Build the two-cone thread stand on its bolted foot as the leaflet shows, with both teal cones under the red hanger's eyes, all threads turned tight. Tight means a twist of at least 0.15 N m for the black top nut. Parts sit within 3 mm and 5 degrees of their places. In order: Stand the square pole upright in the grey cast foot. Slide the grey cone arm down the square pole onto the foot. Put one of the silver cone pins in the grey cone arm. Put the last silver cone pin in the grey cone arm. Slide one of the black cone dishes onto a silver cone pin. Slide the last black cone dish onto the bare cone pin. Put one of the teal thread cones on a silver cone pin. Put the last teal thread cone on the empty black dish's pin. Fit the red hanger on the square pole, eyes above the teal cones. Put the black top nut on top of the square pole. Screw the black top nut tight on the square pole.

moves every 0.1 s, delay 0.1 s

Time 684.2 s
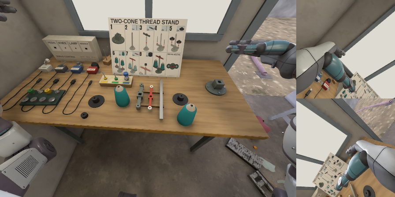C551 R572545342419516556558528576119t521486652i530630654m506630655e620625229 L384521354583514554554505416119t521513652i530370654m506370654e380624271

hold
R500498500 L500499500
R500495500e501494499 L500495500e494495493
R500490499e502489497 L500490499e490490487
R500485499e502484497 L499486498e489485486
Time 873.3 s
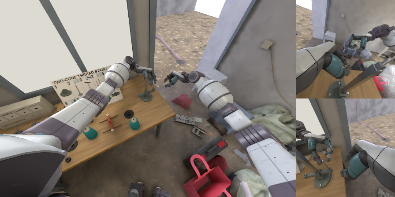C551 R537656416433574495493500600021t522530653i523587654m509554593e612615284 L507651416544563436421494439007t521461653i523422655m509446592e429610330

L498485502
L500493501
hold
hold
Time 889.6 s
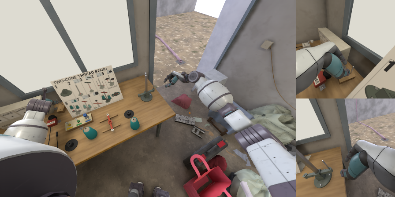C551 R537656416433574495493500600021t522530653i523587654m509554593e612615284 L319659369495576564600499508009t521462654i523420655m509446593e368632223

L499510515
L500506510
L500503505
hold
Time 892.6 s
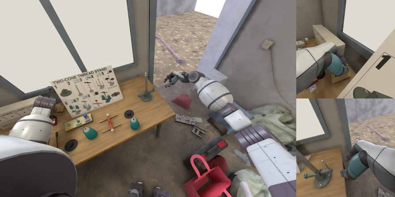C551 R537656415433574495493500600021t522530653i523587654m509554593e612615284 L318663375495576564600500508000t521452653i524431655m509445581e369633229

L500498500m500499499
L500495500
L500491500
L500487499
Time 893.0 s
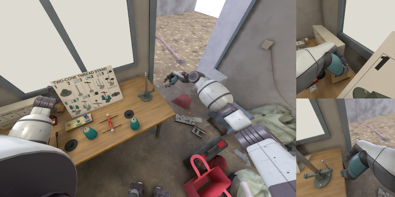C551 R537656415433574495493500600021t522530653i523587654m509554593e612615284 L318662375495576564600500508000t521452653i524431655m509445579e368633229

L500478499e492493499
L501470497e489490498
L503461489500501500500e488489491
L506458478500502500500e490489481
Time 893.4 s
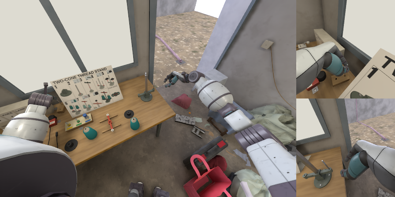C551 R537656416433574495493500600021t522530653i523587654m509554593e612615284 L318653375495576564600500508000t521452653i524431655m509444579e366631228

L508462465499503500500e493490467
L512468455500503500500e499492457
L520475452500504500500e504494453
L528477457499506499500e506495456
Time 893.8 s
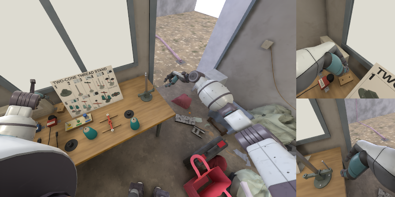C551 R537656416433574495493500600021t522530653i523587654m509554593e612615284 L322638361497576564600500505000t521452653i524431655m509444579e363627216

L540482474499508499500e506497470
L550489490499508500500e505500485
L556496505499508500500e502502500
L557500514499509499500e500504510
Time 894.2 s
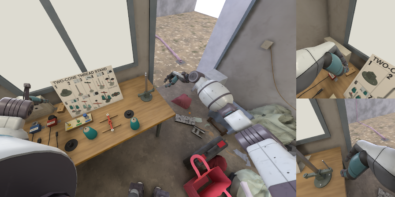C551 R537656416433574495493500600021t522530653i523587654m509554593e612615284 L338630350503577564600500495000t521452653i524431655m509444579e366626203

L556501518500509499500e499504516
L556501519500508499500t502492498e500506521
L556501518499508499500e499506523
L556502518499509499500e500506525
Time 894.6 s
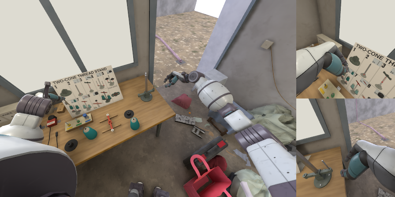C551 R537656416433574495493500600021t522530653i523587654m509554593e612615284 L363630356511577563599500484000t521452653i524431655m509444579e366628209

L556503518500509499500e502507526
L556503518500508500500e505509528
L555504517499508500500e506509530
L555503518500508499500e508509532
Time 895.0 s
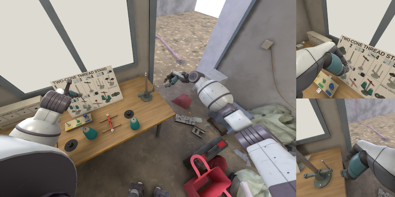C551 R537657415433574495493501600021t522530653i523587654m509554593e612615284 L386631363518578560596500472000t521452653i524431655m509444579e367631220

L555505517500508499500e511511531
L556506516500508499500e516513531
L556506516500508499500e518513532
L556507516499508499500e520513532
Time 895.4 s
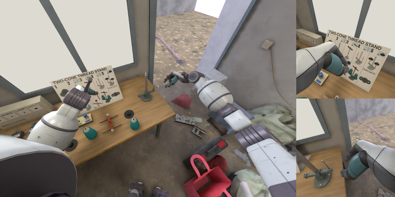C551 R537656415433574495493500600021t522530653i523587654m509554593e612615284 L410633370524578558593499462000t521452653i524431655m509444579e372636234

L556508516499507499500e523514531
L556508516500507500500e526513529
L556510515500507500500e528513527
L555509515500507499500e529513526
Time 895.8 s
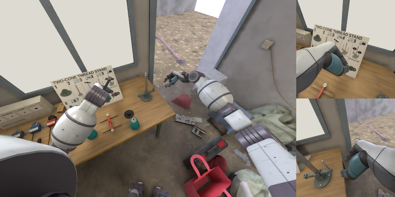C551 R537656416433574495493500600021t522530653i523587654m509554593e612615284 L434637377530578554588499453000t521452653i524431655m509444579e382642248

L553509514500507499500e529512524
L551508514500507499500e528510522
L545507512500506499500e526507519
L538506510500505499500e522506516
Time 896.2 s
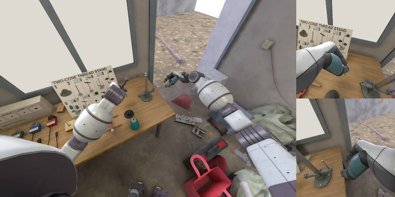C551 R537656415433574495493500600021t522530653i523587654m509554593e612615284 L457641383535578551583499445000t521452653i524431655m509444579e394647259

L529506507500504500500e517504512
L521505505500503500500e513503509
L512500504
L504501501
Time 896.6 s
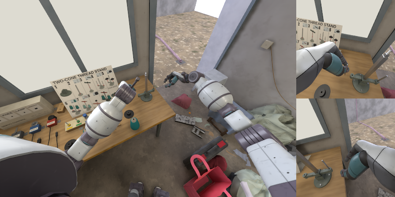C551 R537656415433574495493500600021t522530653i523587654m509554593e612615284 L470643387538578549580499440000t521452653i524431655m509444579e402649264

hold
hold
hold
hold
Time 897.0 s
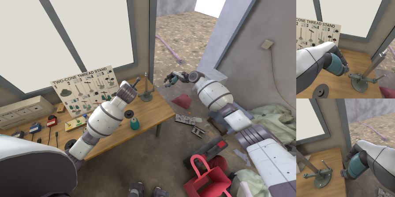C551 R537656415433574495493500600021t522530653i523587654m509554593e612615284 L471643387539578549580498440000t521452653i524431655m509444579e403649265

hold
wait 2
L508501510
L515502519499500500500
L516503519
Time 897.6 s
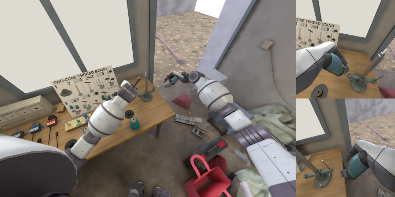C551 R537656416433574495493500600021t522530653i523587654m509554593e613615284 L473644390539578549580498440000t521452653i524431655m509444579e404649266

L511505513499500500500
L505504506e503499506
hold
hold
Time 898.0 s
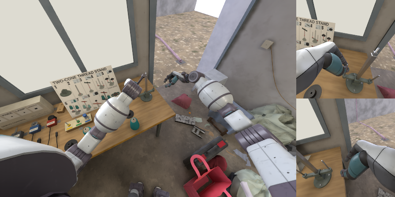C551 R537656415433574495493500600021t522530653i523587654m509554593e612615284 L477645394539579548580497440000t521452653i524431655m509444579e409649271

hold
hold
hold
hold
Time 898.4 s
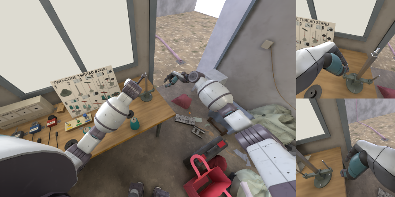C551 R537656415433574495493500600021t522530653i523587654m509554593e612615284 L477645394539579548580497440000t521452653i524431655m509444579e409649271

hold
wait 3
L499501500
hold
L499501500
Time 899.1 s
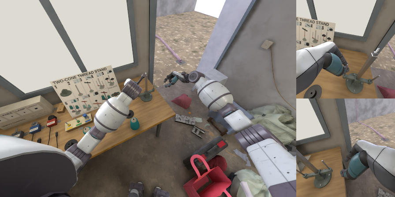C551 R537656415433574495493500600021t522530653i523587654m509554593e612615284 L477645394539579548580497440000t521452653i524431655m509444579e409649271

L500502500
L500503500
L501503500
L500502500
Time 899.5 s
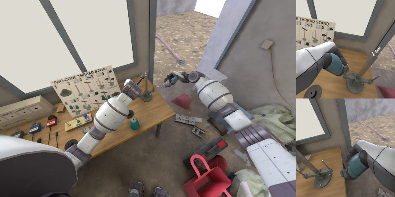C551 R537656415433574495493500600021t522530653i523587654m509554593e612615284 L477646395539579548580497440000t521452653i524431655m509444579e409649271

L500503500
L500503500
L500504500
L500505500
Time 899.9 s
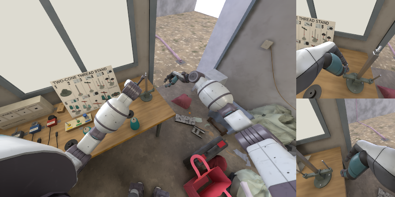C551 R537656415433574495493500600021t522530653i523587654m509554593e612615284 L477647395539579548580497440000t521452653i524431655m509444579e409649270

L500506500
L500505500
L500505500
L500505500
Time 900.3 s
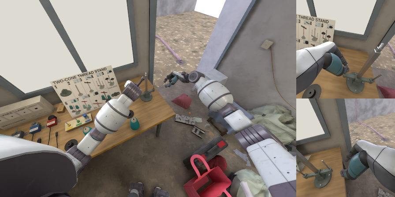C551 R537656415433574495493500600021t522530653i523587654m509554593e612615284 L477649395539579548580497440000t521452653i524431655m509444579e409650270

L500506500
L500506500
L500505500
L500505500
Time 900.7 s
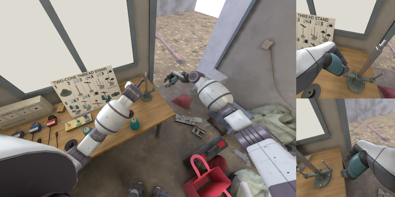C551 R537656415433574495493500600021t522530653i523587654m509554593e612615284 L477652395539579548580497440000t521452653i524431655m509444579e409650268

L500504500
L500499500
hold
L501499501
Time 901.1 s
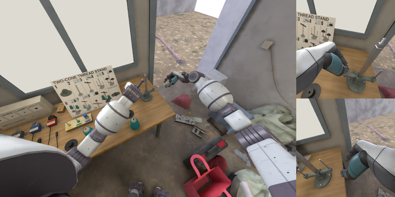C551 R537656415433574495493500600021t522530653i523587654m509554593e612615284 L476652395539579548580497440000t522452653i524431655m509444579e409650268

hold
hold
hold
hold
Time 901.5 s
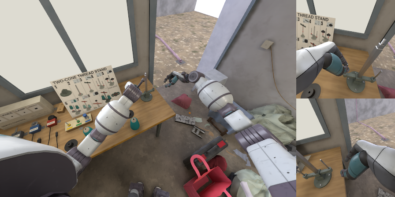C551 R537656415433574495493500600021t522530653i523587654m509554593e612615284 L477652395539579548580497440000t522452653i524431655m509444579e409650268

hold
Lt501496499i501505499
Lt499500500i500501500
Lt500501500i500499500
hold
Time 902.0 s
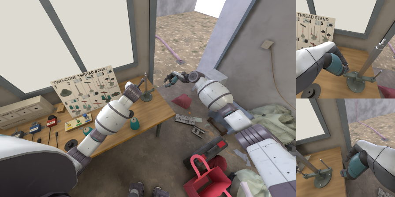C551 R537656415433574495493500600021t522530653i523587654m509554593e612615284 L477652395539579548580497440000t522452653i524431656m509444579e409650268

Lt501501500i500499500
Lt500503500i499497500m500500502
Lt500507500i499493500m500499505
Lt500508500i499492500m500501505
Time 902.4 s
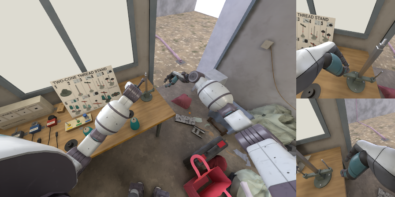C551 R537656415433574495493500600021t522530653i523587654m509554593e612615284 L477652395539579548580497440000t522454653i524430655m509444580e409650268

Lm500501509
hold
Lt500501500m500499504
Lm500500503
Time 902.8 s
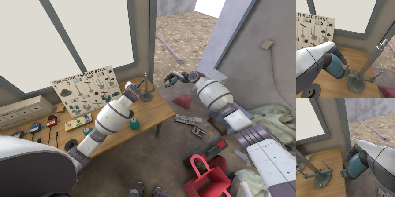C551 R537656415433574495493500600021t522530653i523587654m509554593e612615284 L477652395539579548580497440008t522462653i523422655m509445589e409650268

L498496497
L493489491
L487482485m500500501
L484477481
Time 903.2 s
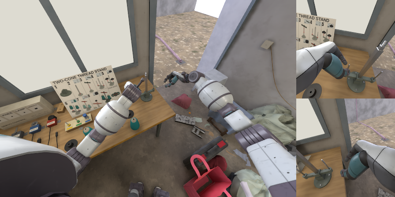C551 R537656415433574495493500600021t522530653i523587654m509554593e612615284 L475650393539579548580497440008t522462653i523422655m509445592e408650267

L484476480e483496493
L486479482e484495495
L489485488
L495493495
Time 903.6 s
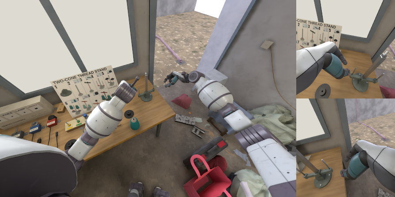C551 R537656415433574495493500600021t522530653i523587654m509554593e612615284 L469641385539579548580498440008t522462653i523422655m509445592e402649264

hold
hold
hold
hold
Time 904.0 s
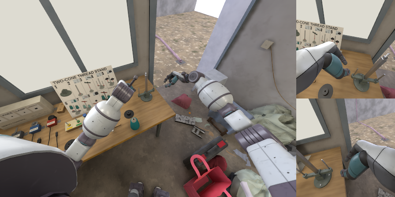C551 R537656415433574495493500600021t522530653i523587654m509554593e612615284 L468639384539579548580497440008t522462653i523422655m509445592e401648264

hold
hold
R498497483500502500500t500496500i499504500
R495493465500503500500
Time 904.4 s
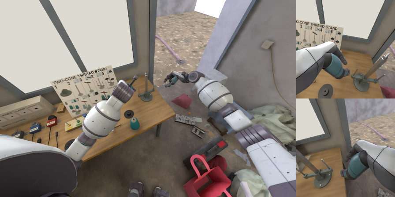C551 R537656415433574495493500600021t522529653i523587654m509554593e612615284 L468639384539579548580497440008t522462653i523422655m509445592e401648264

R494491452500504499500
R493489448500505500500
R493491451500504500500
R493494459499503500500 L500501500
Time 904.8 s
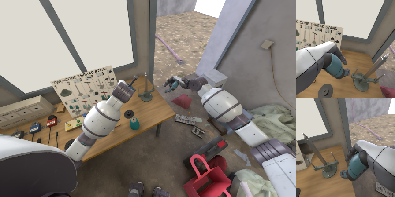C551 R535652396434575500500500600027t522526653i522591654m509554593e623617270 L468639384539579548580497440008t522462653i523422655m509445592e401648264

R495494469499502500500
R496496477499502500500
R498498487
R499499495
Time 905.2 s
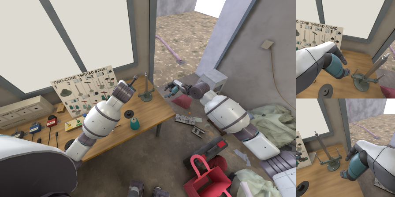C551 R533650383434575503504500600027t522526653i522591654m509554593e628620258 L468639384539579548580497440008t522462653i523422655m509445592e401648264

hold
hold
hold
hold
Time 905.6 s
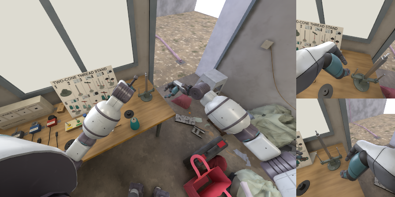C551 R533650383434575502504501600027t522526653i522591654m509554593e628620258 L468639384539579548580497440008t522462653i523422655m509445592e401648264

B498499504
B493496515
B486492531
B479487546
R500498497 B473483559
